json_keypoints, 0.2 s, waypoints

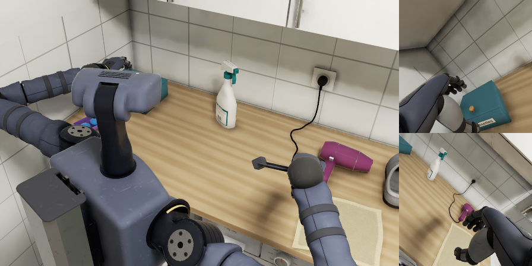R 415 -249 234, 21 10 -97, 87 43 23, 50, tips 15 14 124, 21 79 125, 4 79 125, -12 80 121, -28 81 110. L 450 549 202, 47 25 -85, -75 -39 -53, 81, tips 15 1 124, 21 -94 125, 4 -94 125, -13 -95 122, -28 -95 107. Base. Camera -316 -625 980, 56 57 -60, 71 -70 1
{"right": {"points": [390.0, -261.6, 351.0, 384.6, -264.2, 226.2, 445.6, -234.3, 242.4], "thumb": [15.0, 14.4, 124.3], "index": [21.0, 78.9, 125.1], "middle": [4.4, 79.4, 125.5], "ring": [-12.4, 79.9, 121.4], "little": [-27.8, 81.3, 109.6]}, "left": {"points": [394.2, 519.6, 303.9, 412.2, 529.5, 175.4, 488.0, 568.9, 228.4], "thumb": [14.7, 1.1, 124.2], "index": [21.2, -94.5, 125.5], "middle": [3.9, -94.4, 125.3], "ring": [-12.8, -94.7, 121.8], "little": [-27.5, -95.4, 106.6]}, "base": [0.0, 0.0, 0.000]}

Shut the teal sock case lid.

{"done": true}
